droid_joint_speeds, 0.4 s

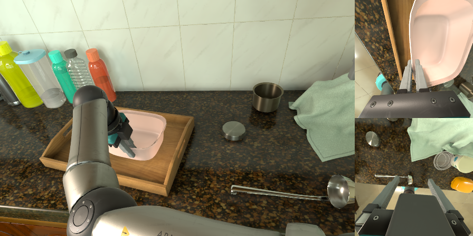R joints 110 16 -95 72 -72 97 -124, 462 -26 314, 0 0 -100, 0 -100 0, 80. L joints 28 70 -14 62 77 -85 -121, 386 550 114, 22 -10 -97, 96 -15 24, 7. Torso joints 301. Camera -19 311 609, 73 17 -66, 14 -99 -10

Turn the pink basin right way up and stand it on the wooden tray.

[0.00, 0.00, 0.00, 0.00, 0.00, 0.00, 0.00, 0.00, -0.04, -0.03, 0.00, -0.05, 0.00, 0.06, -0.04, 0.93, 0.000]
